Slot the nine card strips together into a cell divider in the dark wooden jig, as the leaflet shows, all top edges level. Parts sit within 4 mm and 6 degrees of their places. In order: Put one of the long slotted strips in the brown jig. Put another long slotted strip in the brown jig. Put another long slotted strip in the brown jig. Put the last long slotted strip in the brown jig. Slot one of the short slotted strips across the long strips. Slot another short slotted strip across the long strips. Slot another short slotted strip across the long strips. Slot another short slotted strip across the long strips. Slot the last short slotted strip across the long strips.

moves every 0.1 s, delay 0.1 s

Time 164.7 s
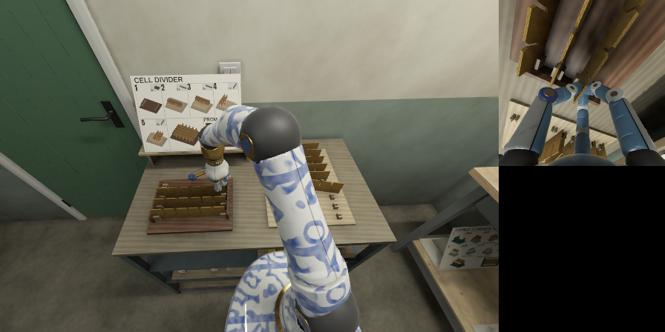C549 R469664364499600498496502600000t500493646i505505645m495505646e507554312 E497549

hold
Rt500524484i473483477m527483476
Rt500509496i490493494m510493494
Rt500499500i501500500m499500500
Rt500499500i501501500m499500500
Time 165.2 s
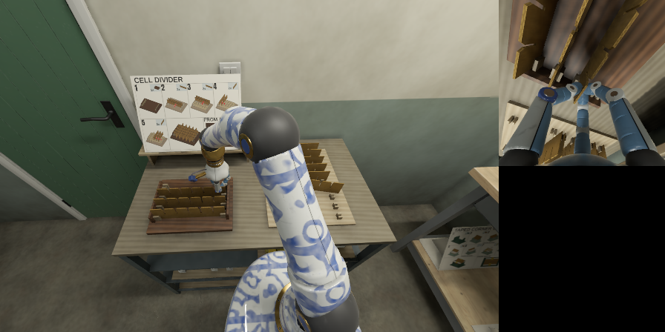C549 R469665364499600498496502600000t500492646i506505645m495505646e507554312 E497549

Rt500499499i501501499m499501499
Rt500499499i501501499m499501499
Rt500495500i504502500m495502500
Rt500491500i507502501m492503500
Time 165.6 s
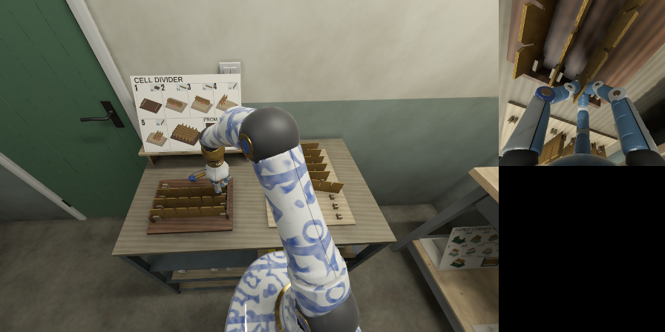C549 R469665364499600498496502600005t500489646i508507645m493507646e507554312 E497549

Rm493502500
Rt500496500i505501501m495501500
R500498500
R500489500t500501500
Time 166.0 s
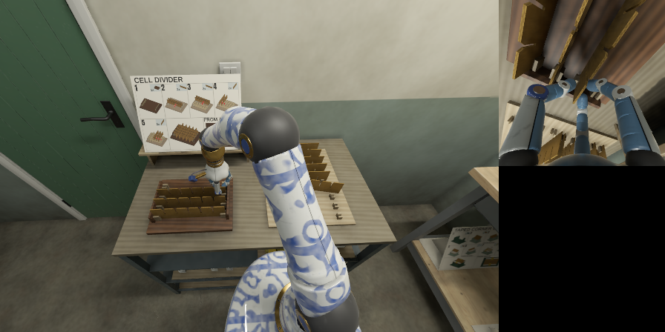C549 R469665364499600498496502600019t500481647i514509646m486509646e507554312 E497549

R502478500
R512467500
R524463501500501500500
R539470502500502500500
